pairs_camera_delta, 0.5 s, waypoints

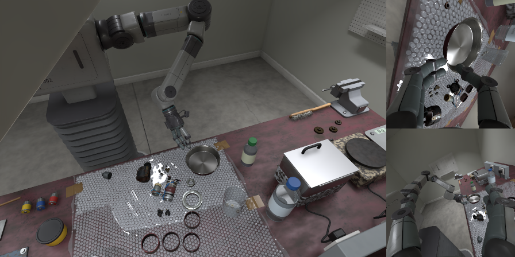R -475 -93 546, 92 -24 30, 34 88 -33, 126, tips 0 -75 146, 12 74 147, -12 74 147. L -30 72 940, 42 89 20, 52 -5 -86, 17, tips 0 18 146, 12 -16 146, -12 -17 146. Camera 800, -2 -69 -72

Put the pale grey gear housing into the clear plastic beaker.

R: position x=+0 y=+0 z=+0 rotation rx=-0.1 ry=+0.0 rz=+0.0 | L: position x=-132 y=+9 z=-83 rotation rx=+7.9 ry=+9.6 rz=+6.0 grip=+34 thumb thumb_x=+0 thumb_y=+17 thumb_z=+0 index index_x=+0 index_y=-18 index_z=+0 middle middle_x=+0 middle_y=-18 middle_z=+0
